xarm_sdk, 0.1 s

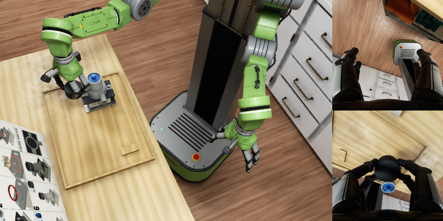R 577 -183 185, 2 1 -100, 7 -100 -1, 38, tips 20 -27 146, 18 27 145, -18 28 146, -18 -28 146. L 365 342 147, 0 0 -100, 0 -100 0, 126, tips 18 74 147, 18 -74 147, -18 -74 147, -18 74 147. Base. Camera 889 462 1114, -42 -33 -84, -68 73 5
right.set_servo_cartesian([576.9, -182.7, 184.8, -179.6, -1.1, 3.9])
right.set_gripper_position(255)
right.move_thumb(19.7, -26.7, 145.5)
right.move_index(18.4, 27.2, 145.4)
right.move_middle(-18.4, 28.0, 145.8)
right.move_ring(-18.4, -28.5, 145.7)
left.set_servo_cartesian([364.7, 342.1, 147.3, -180.0, 0.1, 0.0])
left.set_gripper_position(850)
left.move_thumb(18.4, 74.0, 146.6)
left.move_index(18.4, -74.1, 146.5)
left.move_middle(-18.4, -74.1, 146.5)
left.move_ring(-18.4, 74.1, 146.5)
base.move(0.0, 0.0, 0.0)

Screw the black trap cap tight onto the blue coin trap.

right.set_servo_cartesian([526.5, -186.4, 203.2, -179.8, 0.0, 11.4])
right.set_gripper_position(155)
right.move_thumb(18.9, -2.0, 136.1)
right.move_index(18.4, -7.8, 129.9)
right.move_middle(-18.4, -8.6, 129.7)
right.move_ring(-18.4, 8.6, 129.3)
left.set_servo_cartesian([365.1, 342.1, 147.3, -180.0, 0.1, 0.0])
base.move(-0.1, 0.0, 0.0)
